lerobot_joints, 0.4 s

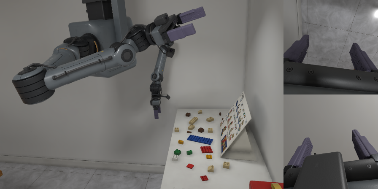R joints 69 68 -64 132 19 -60 85, 584 -263 808, 97 -3 23, 6 -93 -36, 94. L joints 8 84 -107 112 10 -28 -72, 1 440 109, 0 0 -100, 35 -94 0, 94. Torso joints 611. Base. Camera 836 -912 848, -55 77 -34, 83 55 -10
{"right_j1.pos": 69.3, "right_j2.pos": 67.9, "right_j3.pos": -63.8, "right_j4.pos": 131.5, "right_j5.pos": 19.3, "right_j6.pos": -60.1, "right_j7.pos": 85.2, "right_grip.pos": 100, "left_j1.pos": 8.3, "left_j2.pos": 84.0, "left_j3.pos": -107.0, "left_j4.pos": 112.1, "left_j5.pos": 9.8, "left_j6.pos": -27.7, "left_j7.pos": -72.3, "left_grip.pos": 100, "t1.pos": 611.3, "forward.pos": 0.0, "left.pos": 0.0, "turn_left.pos": 0.0}

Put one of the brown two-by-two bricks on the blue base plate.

{"right_j1.pos": 69.4, "right_j2.pos": 67.6, "right_j3.pos": -63.9, "right_j4.pos": 131.4, "right_j5.pos": 19.5, "right_j6.pos": -60.2, "right_j7.pos": 84.9, "right_grip.pos": 100, "left_j1.pos": 8.4, "left_j2.pos": 84.1, "left_j3.pos": -107.0, "left_j4.pos": 112.1, "left_j5.pos": 9.9, "left_j6.pos": -27.7, "left_j7.pos": -72.3, "left_grip.pos": 100, "t1.pos": 611.3, "forward.pos": 10.1, "left.pos": 24.8, "turn_left.pos": -4.1}
